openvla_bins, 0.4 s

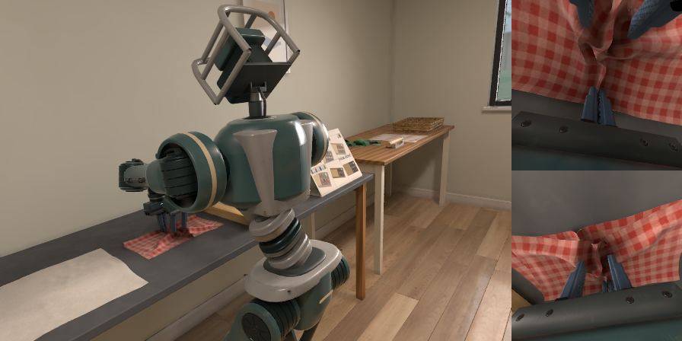R -291 211 1255, -9 92 37, -65 23 -72, 38. L -364 231 1319, 14 97 19, -66 23 -72, 2. Base. Camera 1336, -8 -97 -25

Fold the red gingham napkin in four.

148 130 117 113 133 113 119 128 128 128 128 128 128 2 128 128 128
